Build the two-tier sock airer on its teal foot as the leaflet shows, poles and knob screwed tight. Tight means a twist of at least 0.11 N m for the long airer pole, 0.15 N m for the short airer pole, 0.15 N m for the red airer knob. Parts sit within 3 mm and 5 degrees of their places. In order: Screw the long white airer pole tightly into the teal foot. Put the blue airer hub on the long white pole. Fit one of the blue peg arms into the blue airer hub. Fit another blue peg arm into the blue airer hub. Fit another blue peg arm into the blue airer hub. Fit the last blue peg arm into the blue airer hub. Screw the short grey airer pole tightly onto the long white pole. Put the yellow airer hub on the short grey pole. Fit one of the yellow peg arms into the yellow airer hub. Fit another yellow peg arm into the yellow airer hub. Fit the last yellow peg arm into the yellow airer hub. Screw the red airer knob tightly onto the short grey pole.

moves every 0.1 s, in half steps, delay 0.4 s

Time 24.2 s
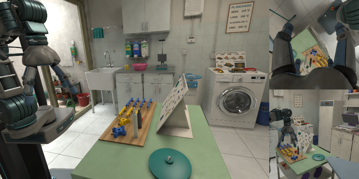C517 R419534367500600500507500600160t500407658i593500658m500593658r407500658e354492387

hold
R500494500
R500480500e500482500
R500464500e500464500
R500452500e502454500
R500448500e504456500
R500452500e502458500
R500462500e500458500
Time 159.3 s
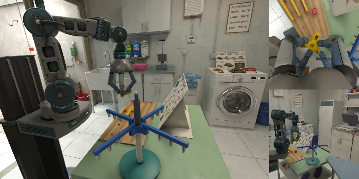C517 R482547408500600500511500401054t500464657i524500654m500537657r480500652e413475387

R535440398500492500500i497501499m499481493
R531450405500490500500
R530460409498490500500
R526472417498490500500
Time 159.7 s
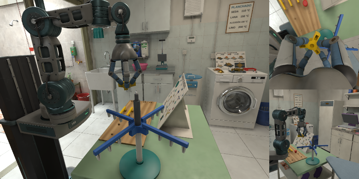C517 R489532386500600500518500402054t500464657i525500654m500537657r479500652e419475385

R523486429498490500500
R517506446498492500500
R512522461498494500500i497501499m499481493
R508526479498494500500i497501499m499481493
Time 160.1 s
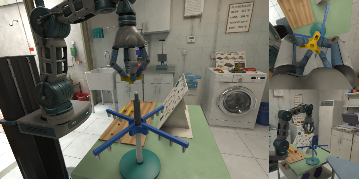C517 R496521366500600501525501403054t500464657i525500654m500537657r479500652e429477380

R503522492i497501499m499481493e495502488
R500512498i497501499m498481493
R498504500i497501499m498481493
Ri497501499m498481493
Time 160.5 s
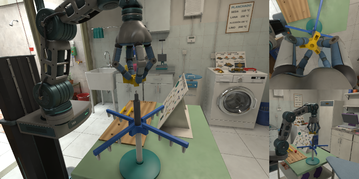C517 R499523356500600500531500405054t500464657i525500654m500537657r479500652e433479377

Ri497501499m498481493
Ri497501499m498481493
Ri497501499m498481493
R500502500i497501499m498481493
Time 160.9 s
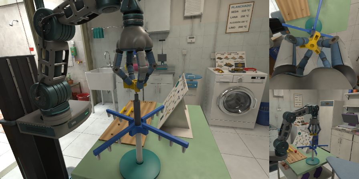C517 R499526356500600500532500405054t500464657i525500654m500537657r479500652e432479375

R498510500500506500500i497501499m498481493
R498518498502512500500i497501499m498481493
R498520498502510500500i497501499m498481493
R500520500i497501499m498481493
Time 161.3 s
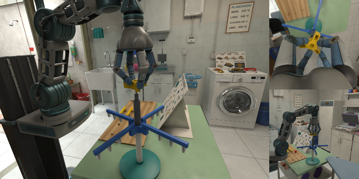C517 R499526356500600500532500405054t500464657i525500654m500537657r479500652e432479375

R498518500i497501499m497481493
R500516500i497501499m497481493
R500520500i497501499m497481493
R500524502i497501499m497481493e495506492
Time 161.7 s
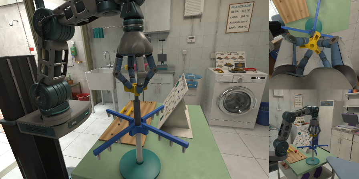C517 R499530356500600501526501403054t500464657i525500654m500537657r479500652e431479376

R500522500i497501499m497481493e495512486
R500518498i497501499m497481493e497514484
R500512500i497501499m497481493e497512488
R500506502i498501499m497481493e497506492
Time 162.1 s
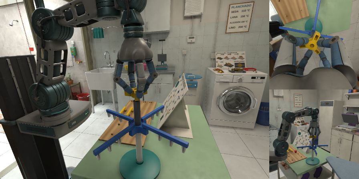C517 R499534356500600500526500403054t500464657i525500654m500537657r479500652e430479375

R500502502i498501499m497481493e500504496
Ri498501499m497481493e502504500
Ri497501499m497482493
Ri497501499m497481493r501500500
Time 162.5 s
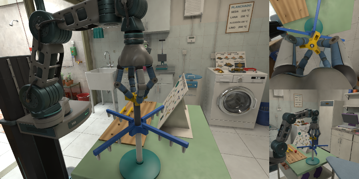C517 R499537356500600500526500403054t500464657i525500654m500537657r479500652e430481373

Rt500509497i498501499m498485495
R500502500t500503499i499500500m499495499r501500500
Rt500499500i501500500m500501500r498500500
Rt500497500i503500500m500503500r496500500
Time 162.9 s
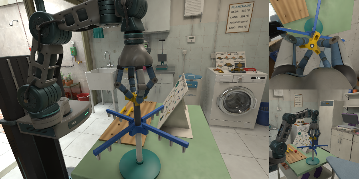C517 R499537356500600500526500403054t500464657i525500654m500537657r480500652e430482373

R500498500t500495500i506500500m500505500r494500500
R500484500t500488500i519500502m500511500r481500504
R500464500t500493500i514500503m500506500r484500504
R499444506i513500502r483500504e503482516
R495434515t500502500i505500501m500499500e506488518
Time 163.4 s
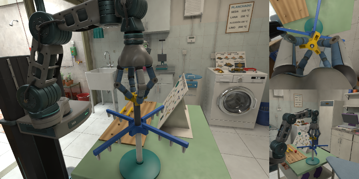C517 R499537356500600500526500403060t500461657i528500654m500540657r476500652e430482373

R491446537500498500500i503500501m500498500
R486468560500496500500t500503500i501500501m500497500r498500501
R479498580500496500500i496500500m500495499r505500500
R478522590500494500500t500502501i498500501m500497500r501500501
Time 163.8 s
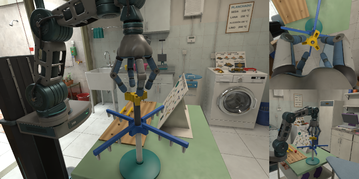C517 R498527357500600500526500403074t500454657i543500656m500546657r458500656e431479375

R481530574t500504500i493500499m500493499r506500499
R487528553500496502500t500499500i500500501m500500501r499500500
R490526541t500501500i501500500m500501500r499500500
R492524541500498500500i502500500m500501500r499500500e490502499
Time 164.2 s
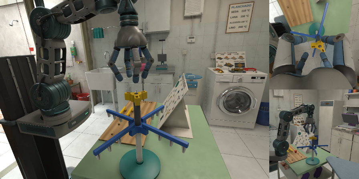C517 R495525373500600500529500404067t500457657i542500657m500543657r459500657e424476381

R492522539r500500501e495510486
R489524537500498500500t500501500
R489526537500496500500
R492526543
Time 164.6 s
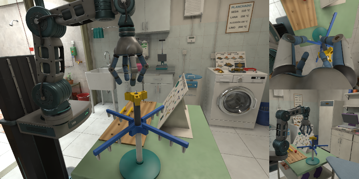C517 R492531383500600500531500405065t500458657i541500657m500542657r459500657e421476382

R490528543502496500500r502500500
R485540558502496500500t500504499i495500499m500495499r506500498e495512492
R479554578500496500500t500503500i497500500m500497500r502500500
R473566597496494500500t500504499i493500499m500494499r507500498e502606582
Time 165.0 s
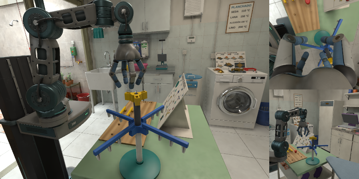C517 R490537392500600500533500406063t500459657i541500657m500541657r459500658e419477382

R477566599494494501500t500502501i498500501m500498501r500500501
R465576618494494503500t500503499i496500499m500496499r505500499
R457586635492492503500t500501501i500500501m500499501r499500501
R469574613492492501500t500503499i495500499m500495499r505500499
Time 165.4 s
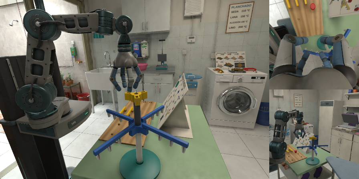C517 R488545403500600498536498407057t500462657i538500657m500538657r463500657e419480384

R480562586494494501500t500501501i499500501m500499501r500500501e500518538
R478560586496494500500t500503499i495500499m500496499r506500499e506506526
R479560594498494500500t500501501i500500501m500500501r500500501e513510529
R480560590502494500500t500503499i496500499m500496499r504500499e515518531
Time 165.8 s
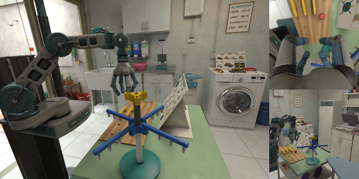C517 R481561426499600492540493409051t500464657i535500657m500535657r466500657e419496402

R478562586504494500500t500502501i500500501m500500501r499500501e515518529
R480562584506494499500t500503499i495500499m500496499r505500499e523514528
R481562580508494501500t500501501i500500501m500499501r500500501e528508523
R484558568510494501500t500503499i495500499m500495499r505500499e526506520
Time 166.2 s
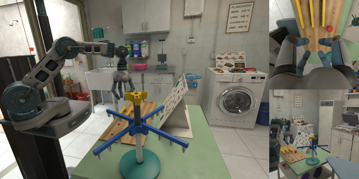C517 R477574445499599489544491410047t500467657i532500657m500532657r468500657e421498409

R487554553512494499500t500501501i500500501m500499501r500500501e522500516
R490546541512494499500t500503499i495500499m500496499r505500499e517498510
R493540531512496499500t500499500i501500500m500501500r499500500e515498507
R496532518t500500501i501500500m500501500r498500500e508500503
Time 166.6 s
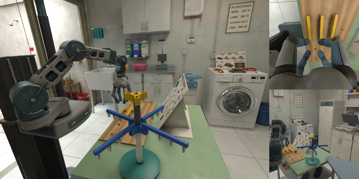C517 R472587461499600493547494412041t500469657i530500657m500530657r471500657e427501415

R499522508t500499501m500502501e508500503
R500512502e508494501
R500506500502498500500e506492499
hold
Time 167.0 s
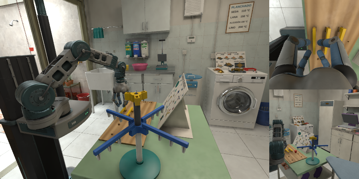C517 R471596469500600499550499413039t500470657i528500657m500528657r472500657e430501417

hold
hold
R502518500
R504536498e517506510
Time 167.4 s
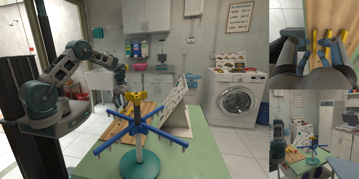C517 R471598469500600500551500414040t500470658i529500657m500530658r470500657e431500418

R504540498e521504514
R502530500t500507500i495500501m500494500r505500501e513502509
R500516498t500513500i489500501m500488500r511500501
R500506500t500513500i489500500m500488500r512500500
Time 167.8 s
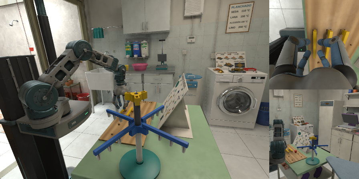C517 R471601469500600500551500414040t500470658i529500657m500530658r470500657e433501419

Rt500506500i489500500m500489500r512500500
Rt500501499i499500499m500497499r507500499
Rt500505497i494500497m500494497r506500497
Rt500511494i486500492m500487492r513500492
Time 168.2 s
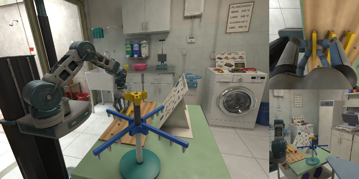C517 R471606469500600500551500414021t500481658i521500658m500521658r478500658e434501420

Rt500516492i478500488m500479488r520500488
Ri478500488m500479488r521500488
Rr520500489
hold
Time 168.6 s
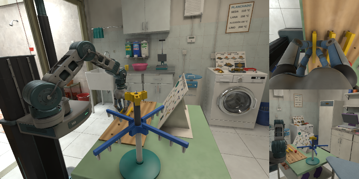C517 R471606469500600500551500414018t500482657i520500658m500519658r481500658e434501420

hold
R500480500
R500456498
R499430494
R501414486500498502500
R503396470500494502500
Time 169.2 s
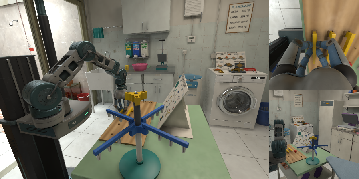C517 R471605469500600500551500414016t500483657i519500657m500518657r482500657e434501420

R501384452498494500500
R497386428498494500500
R494398410498492502500
R490412394500492502500
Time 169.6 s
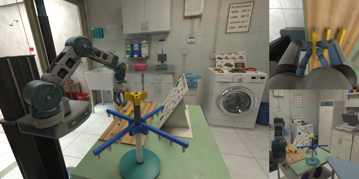C517 R471590467500600501552501414016t500483657i519500657m500518657r482500657e430493413

R487424385498492500500
R485434379498492500500e431476434
R486442375498492502500
R490444372498492502500
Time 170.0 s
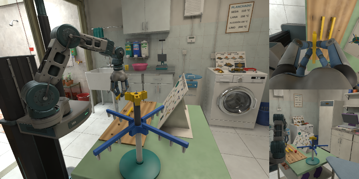C517 R471567451500600501556501417016t500483657i519500657m500518657r482500657e420482398

R498444372498492502500
R506444373498492502500
R514444374498492500500
R527444377498492500500t500513494m501479489
